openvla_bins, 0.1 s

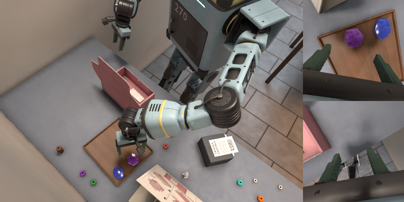R -176 -297 1136, -28 60 75, -50 -76 41, 55. L -83 202 910, -5 65 76, -97 16 -19, 91. Base. Camera 976, 8 -51 -86

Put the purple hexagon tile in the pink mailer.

128 128 128 128 128 128 127 128 134 134 128 130 131 149 128 128 128
